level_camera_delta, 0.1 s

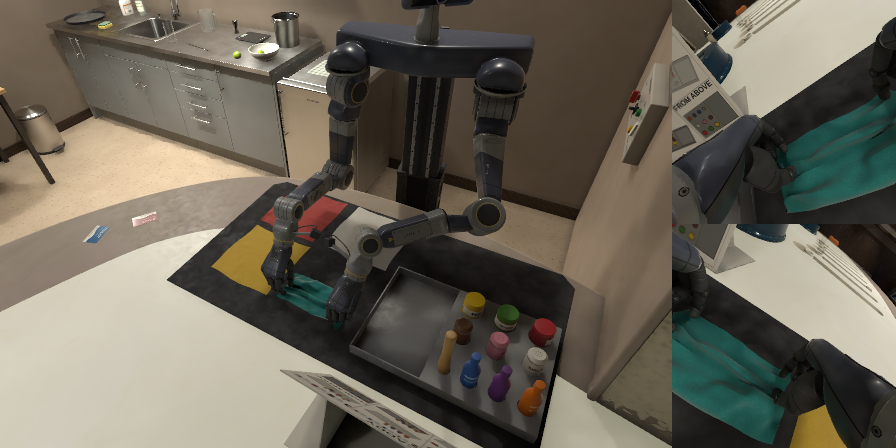R -186 968 795, 12 99 -4, -50 2 -87, 9, tips 15 30 124, 15 63 125, 6 44 75, -10 40 66, -22 40 59. L -37 969 697, -9 99 8, 53 -2 85, 12, tips 15 -28 124, 15 -66 125, 7 -43 74, -10 -40 66, -22 -39 59. Base. Camera 989, -3 67 74, 100 4 0

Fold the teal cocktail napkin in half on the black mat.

R500503500500500500501t500500500i500500500m500500500r499500500l500500500 L500503499500500500499t500500500i500500500m500500500r500500500l501500500 B500500500
